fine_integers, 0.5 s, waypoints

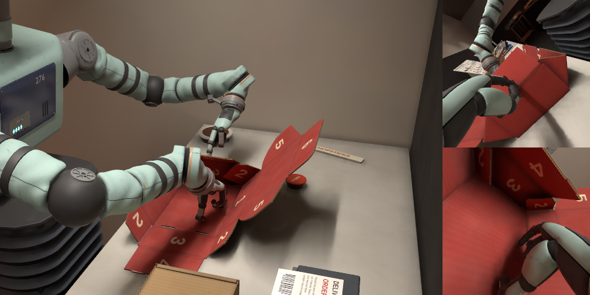R 476 112 805, 1 1 -100, 37 93 1, 38, tips 12 5 94, 13 73 96, 5 37 62. L 438 292 876, -1 -22 -98, 0 98 -22, 0, tips 27 -65 80, 26 -87 103, 5 -34 54. Base. Camera 783 -839 1467, -26 86 -44, 96 29 0
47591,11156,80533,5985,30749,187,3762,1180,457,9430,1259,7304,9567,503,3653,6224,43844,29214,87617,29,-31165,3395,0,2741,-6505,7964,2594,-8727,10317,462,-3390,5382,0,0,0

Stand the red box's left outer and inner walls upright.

47624,11256,79260,6026,30778,399,2228,1751,1291,9704,1208,7415,9641,504,3649,6149,43386,31741,87899,1580,-30807,3639,0,2745,-6525,7952,2413,-9284,10140,463,-3392,5372,2,0,-1
